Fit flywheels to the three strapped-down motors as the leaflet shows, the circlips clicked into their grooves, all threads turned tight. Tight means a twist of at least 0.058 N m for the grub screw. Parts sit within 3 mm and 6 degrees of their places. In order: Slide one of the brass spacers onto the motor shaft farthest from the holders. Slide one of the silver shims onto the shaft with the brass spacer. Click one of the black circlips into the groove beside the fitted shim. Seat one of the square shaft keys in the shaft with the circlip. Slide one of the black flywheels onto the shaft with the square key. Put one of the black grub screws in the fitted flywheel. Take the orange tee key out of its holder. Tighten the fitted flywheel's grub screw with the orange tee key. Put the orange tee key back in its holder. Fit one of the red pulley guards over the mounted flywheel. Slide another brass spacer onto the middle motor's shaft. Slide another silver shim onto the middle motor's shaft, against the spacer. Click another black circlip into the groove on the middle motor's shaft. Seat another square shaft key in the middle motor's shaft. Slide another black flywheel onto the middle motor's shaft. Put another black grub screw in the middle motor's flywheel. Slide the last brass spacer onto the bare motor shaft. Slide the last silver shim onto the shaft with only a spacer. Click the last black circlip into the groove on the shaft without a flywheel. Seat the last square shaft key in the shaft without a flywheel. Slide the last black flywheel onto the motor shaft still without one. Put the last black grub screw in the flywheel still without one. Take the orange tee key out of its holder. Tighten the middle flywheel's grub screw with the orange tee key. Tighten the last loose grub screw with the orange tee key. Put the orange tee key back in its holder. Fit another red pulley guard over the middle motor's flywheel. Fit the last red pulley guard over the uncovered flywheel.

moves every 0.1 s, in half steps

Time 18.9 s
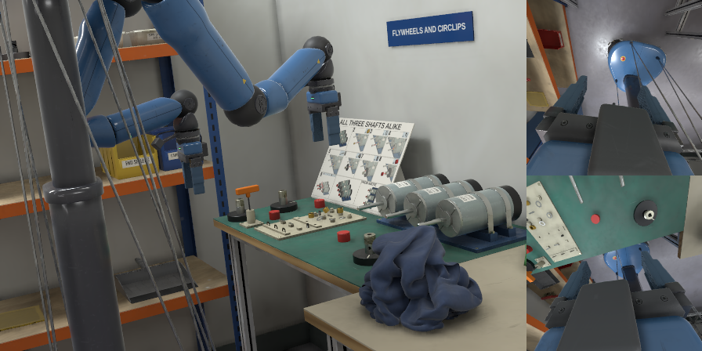C511 R535569711500600500532500405094e487534651 L445594726500600500532500405094e377540684

hold
B500500496
B501500485
B502501470
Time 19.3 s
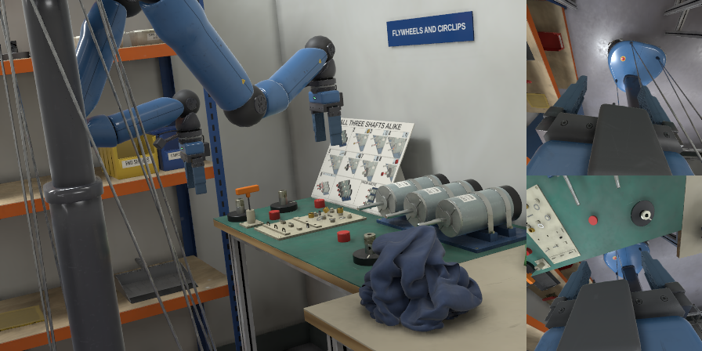C511 R536569707500600500529500404094e487534649 L447594725500600500529500404094e378540685

R501500499 B503502457
B503502446
B504501437
B504502432
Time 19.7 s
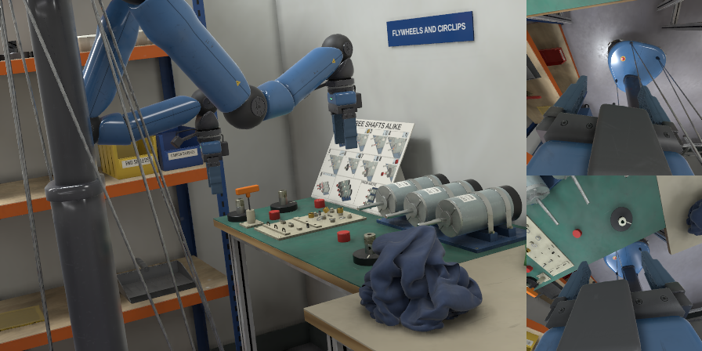C511 R546569686500600500511500401094e487534639 L461594719500600500511500401094e385540692

B504502430
B504502431
B504502436
B504502444
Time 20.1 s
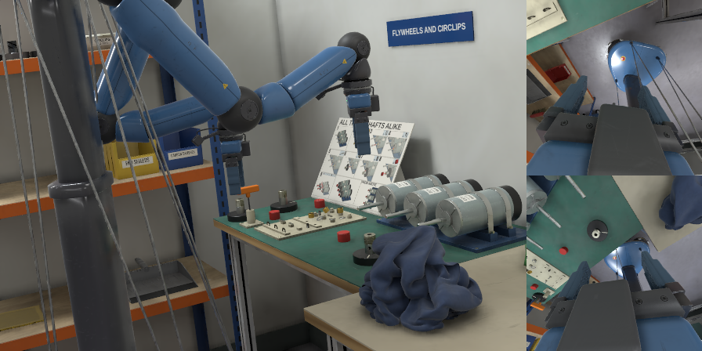C511 R552569660500600500491500400094e484534626 L475594710500600500491500400094e395540699

B503501454
B502501467
B501500482
hold
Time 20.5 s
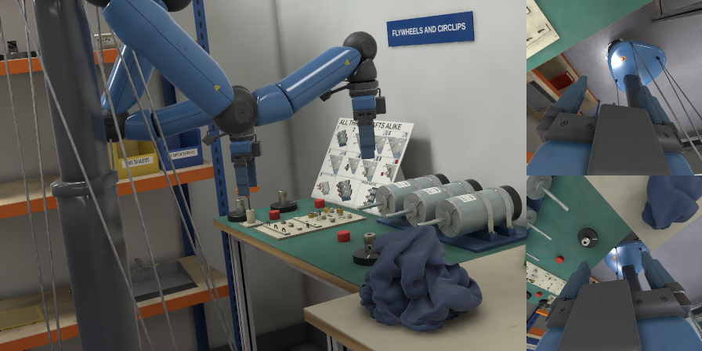C511 R553569649500600500482500402094e482534619 L481594705500600500482500402094e401540701

hold
hold
hold
hold
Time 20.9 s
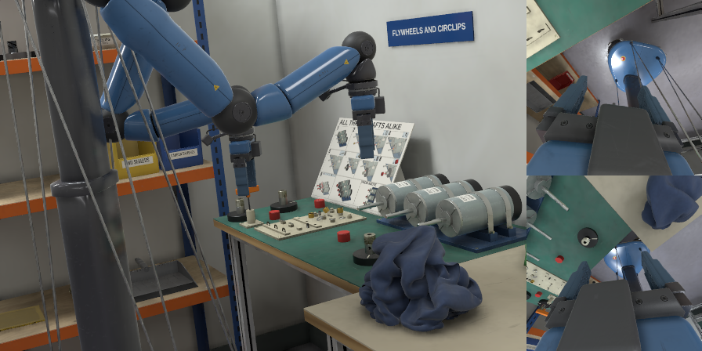C511 R552569649500600500483500402094e482534619 L481594705500600500482500402094e401540701

hold
hold
hold
E499500
E484497
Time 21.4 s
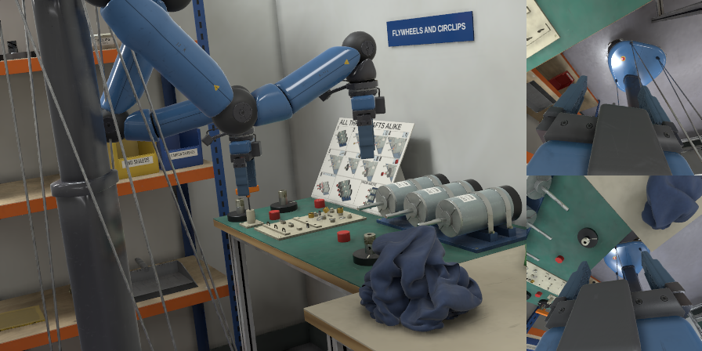C511 R552569649500600500483500402094e482534619 L481594705500600500482500402094e401540701

E457492
E431486
E421484
E433487
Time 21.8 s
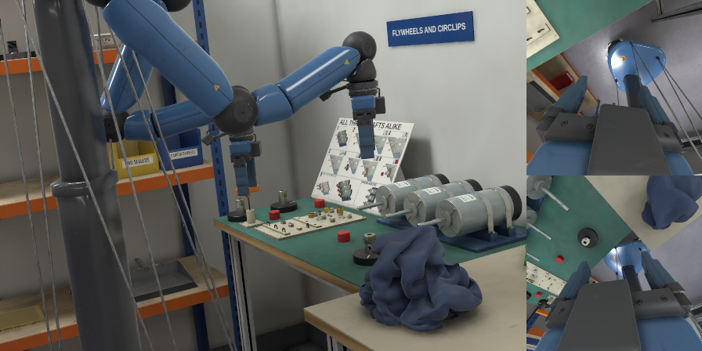C511 R552569649500600500483500402094e482534619 L481594705500600500482500402094e401540701

hold
hold
hold
hold
hold
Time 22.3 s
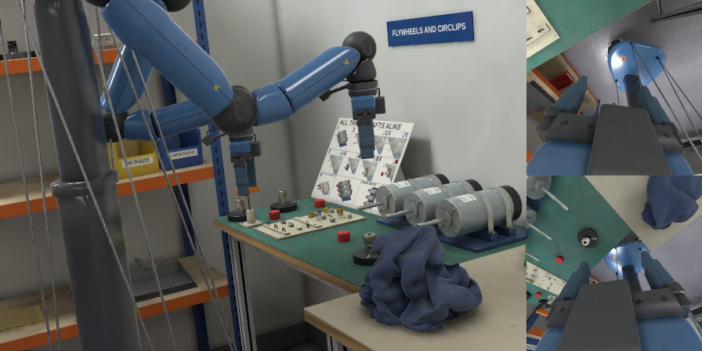C511 R552569649500600500483500402094e482534619 L481594705500600500482500402094e401540701

hold
hold
R503504476500506498500 L524506505500496498500
R506508448502510496500 L554512512500490494500
R507510424504516494500 L585516519500482492500
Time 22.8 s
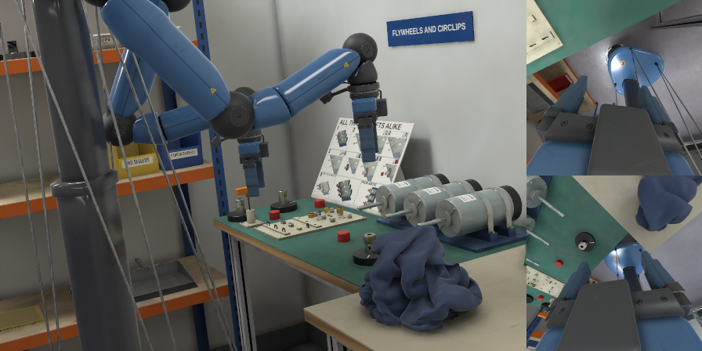C511 R553570641502600501477502403094e481536616 L489596707503600500488500401094e406543700

R507512406504520492500 L607518528498476490460
R501514396502522490500 L617514538498470486460
R495512396502522490500 L616510548495462484460
R487508398502522490500 L612506556493454484460
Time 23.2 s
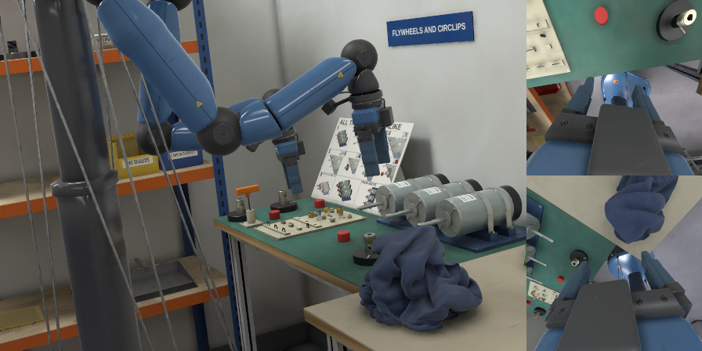C511 R553573618510599503461506408094e474542606 L515599716513599498514497401064e427551699

R481506401500524490500 L608504564491448482460
R475504399500524490500 L603500577487440480500
R471502401500524490500 L595498583483432481500
R465502401500524490500 L583500587481424479500
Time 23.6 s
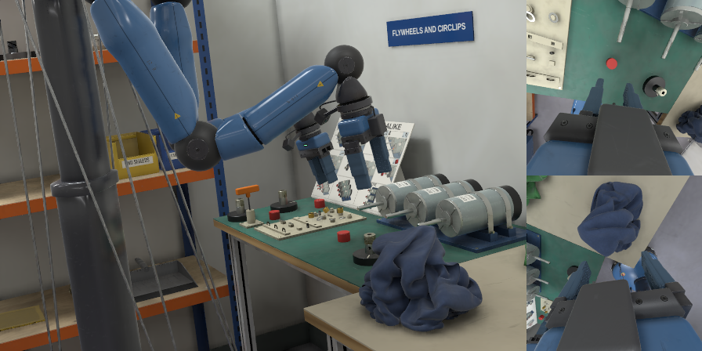C511 R547574596518598500445511417094e464547598 L537599734528596497557481420032e447554703

R459500403498524490500 L569502588477422479500
R453496408498524490500 L553502588473420479500
R447494412498524488500 L539504587471420479500
R441492416496526488500 L525506581469422481500
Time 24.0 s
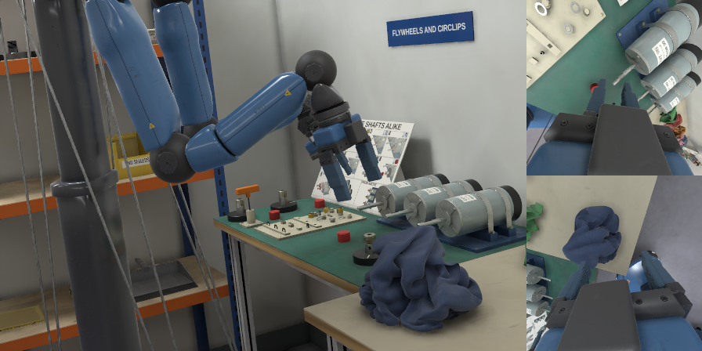C511 R536573575527596495432515428094e452551593 L548601753543590499587458472031e456553708

R437490420496526490500 L515508580467422481500
R442490432496522492500 L507512576465422479500
R450490448496518494500 L498516574463422479500
R465492467498512496500 L490518570463424479500
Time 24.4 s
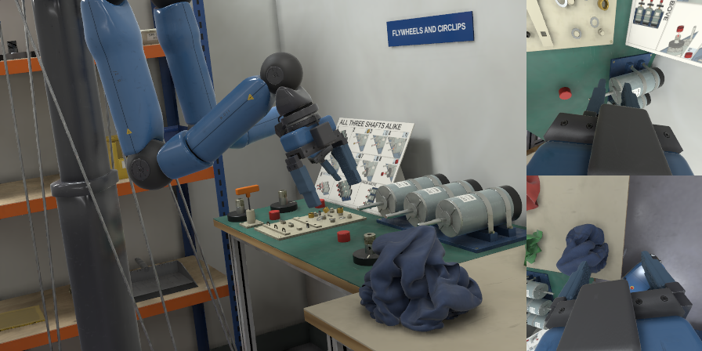C511 R524571562531594489423518439094e441553593 L549603770555583504577447537031e459553712

R479496481498508498500 L484520569461424479500
R492498490498504498500 L478524567459426479500
L470528565459428479500
L462530561459428479500
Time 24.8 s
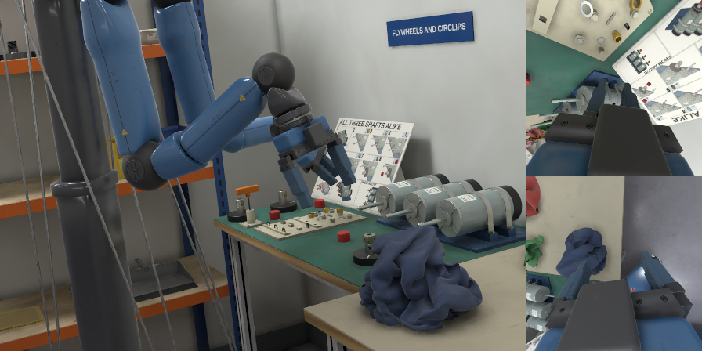C511 R522570560532594487421519441094e438553594 L544609785563576513533459585031e458552715

L456536558459426477500
L448544554459428477500
L442548548461430479500
L445550538465440481500
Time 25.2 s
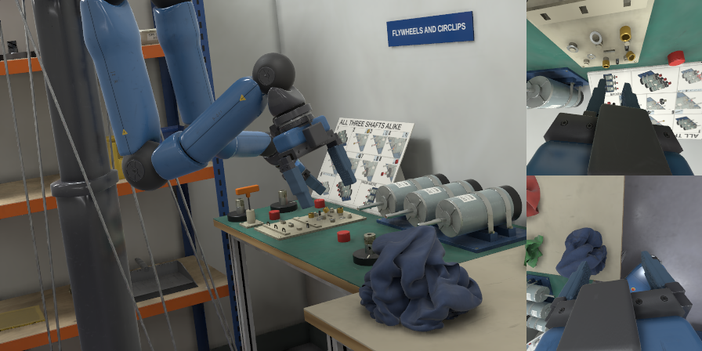C511 R522570560532594487421519441094e438553594 L532619796566571525477487596031e456553716

L451552526473452485500
L466544515484470493500
L482534505492486498500
L494524502498494500500
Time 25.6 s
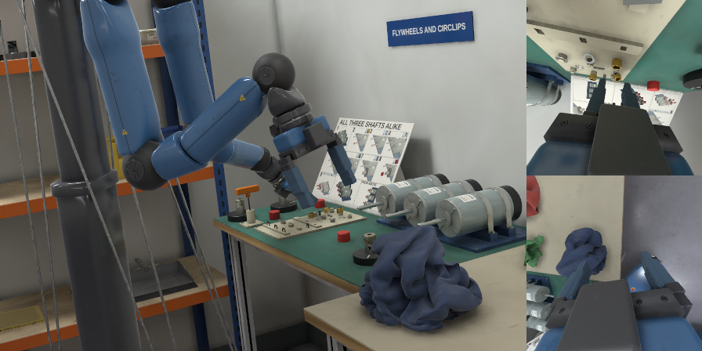C511 R522570560532594487421519441094e438553594 L526628799564571530458500591031e456552717

L498516500
L500508498
L500506498
L500502500
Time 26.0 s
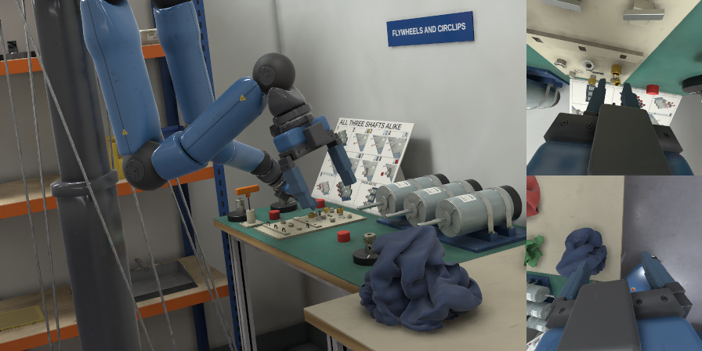C511 R522570560532594487421519441094e438553594 L526630799564571530457500590031e456552718

hold
hold
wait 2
L500516500
L500532498
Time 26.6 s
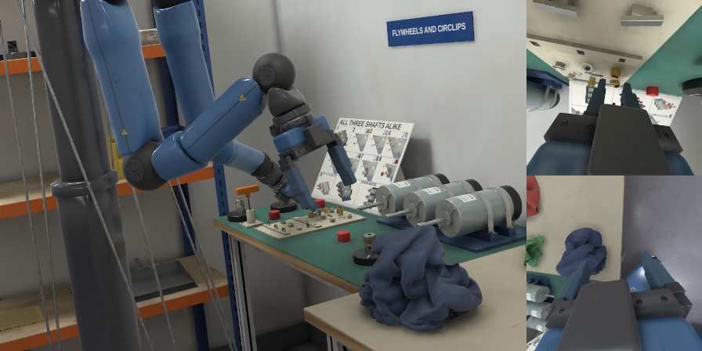C511 R522570560532594487421519441094e438553594 L526633799564571530457500590031e457552719

L502530498
L500520500
L500508500
hold
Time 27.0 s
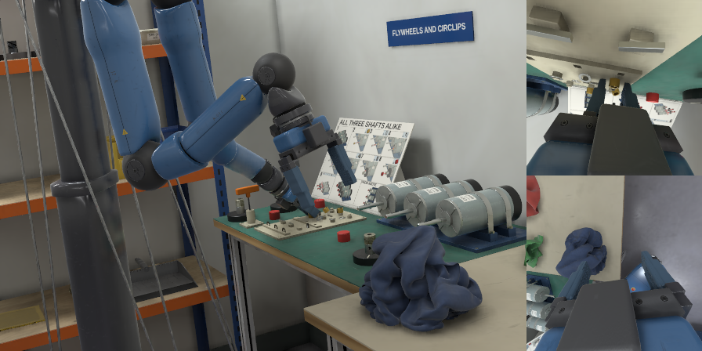C511 R522570560532594487421519441094e438553594 L526636799564571530457500590031e458551722

hold
L498500500500500500469
hold
L500500500
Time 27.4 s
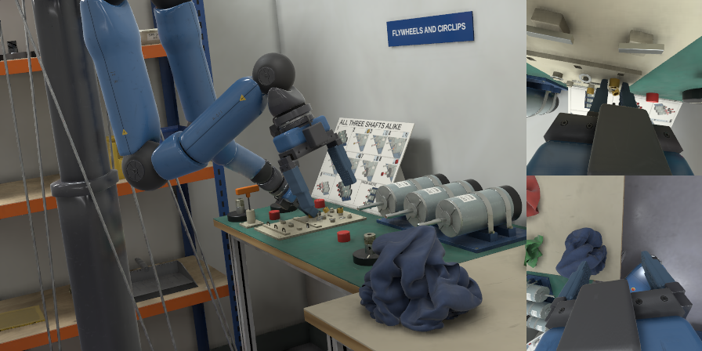C511 R522570560532594487421519441094e438553594 L526636799564571530457500590018e458551722

hold
hold
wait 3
L500482500
L502464498502502500500
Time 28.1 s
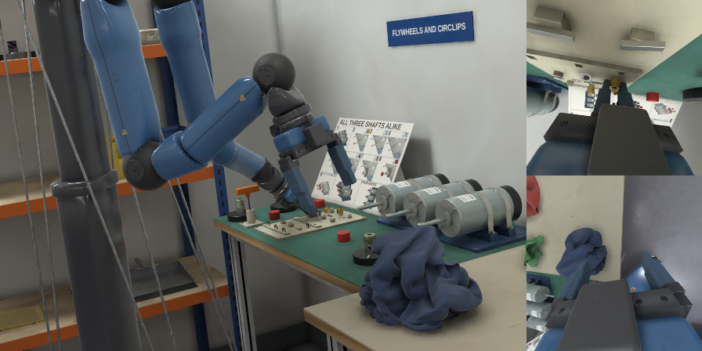C511 R522570560532594487421519441094e438553594 L526635799564571530457500590017e457552720

L513448484514510502500
L527440463526522503500
L544442434534536509500
L557448410539546515500
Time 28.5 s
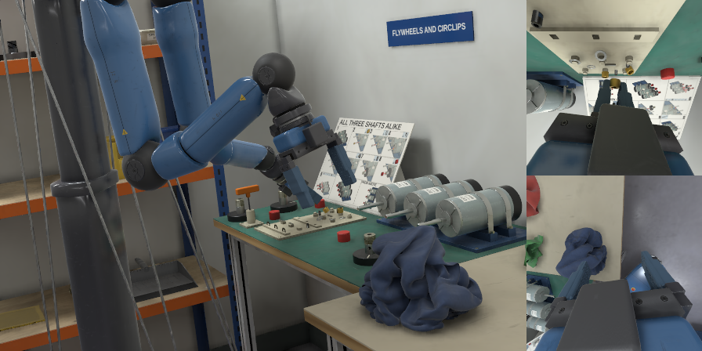C511 R522570560532594487421519441094e438553594 L532623791566568532473482595017e453553710

L561460398543552519500
L558470392543556521500
L554478388545560523500
L550484386547562522500
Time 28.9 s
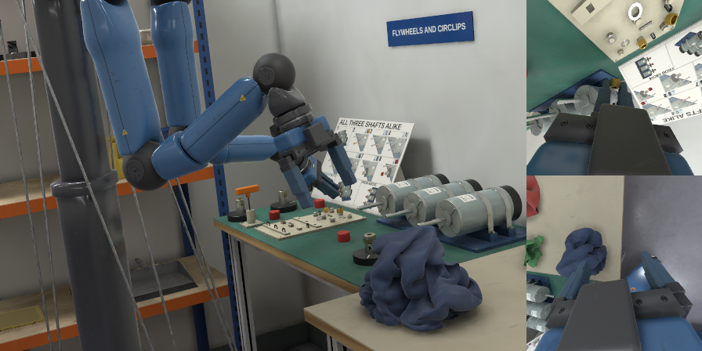C511 R522570560532594487421519441094e438553594 L544616767567569527517450585017e447554702

L548488384549564522500
L548492382551564522500
L544496380553564520500
L542498381553566518500
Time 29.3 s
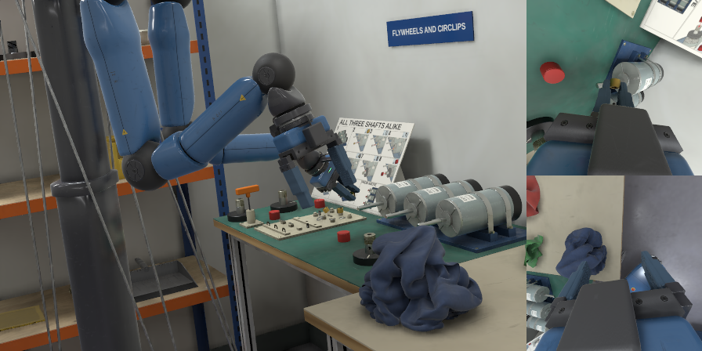C511 R522570560532594487421519441094e438553594 L555614742567571523559431541017e443553701

L538504381555566516500
L536506379555566514500
L534508377552564512500
L532512377552562510500
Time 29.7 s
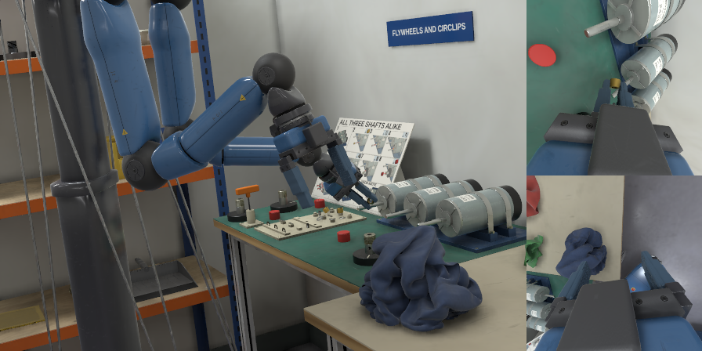C511 R522570560532594487421519441094e438553594 L563614715569570519572434479017e445554703

L530518377550560508500
L528520377548558506500
L526524381544552507500
L524528389538546507500
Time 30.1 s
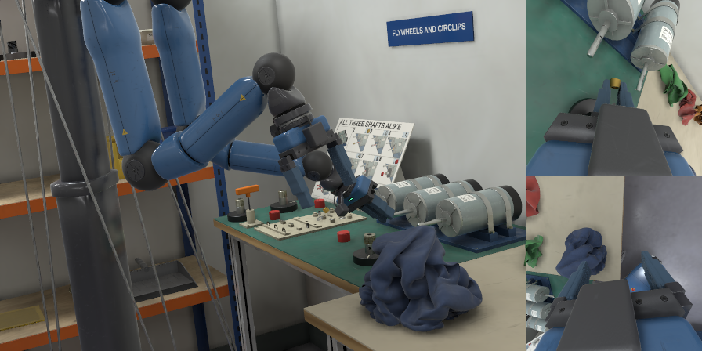C511 R522570560532594487421519441094e438553594 L569619689573567515555456429017e454554702

L527526409530536507500
L528524435522524507500
L527516467514514506500
L524506495508506504500
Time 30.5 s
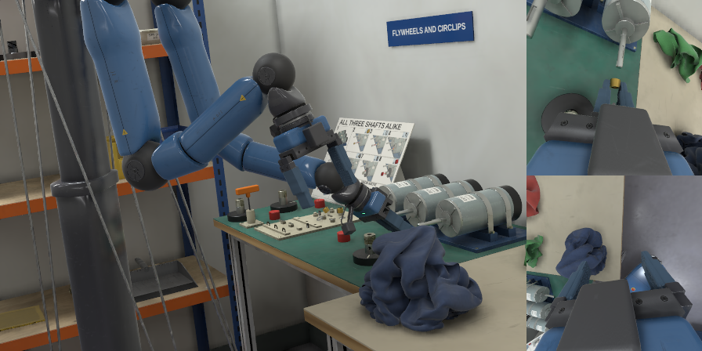C511 R522571560532594487421519441094e438553594 L575624674573567513541473413017e465552696

L518502505
L512500506
L508500504
hold
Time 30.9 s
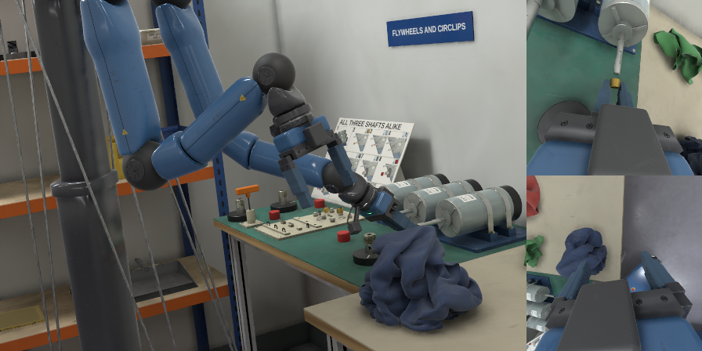C511 R522570560532594487421519441094e438553594 L578624675572568513541474412017e468551695

L502498500
hold
hold
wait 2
L504500502
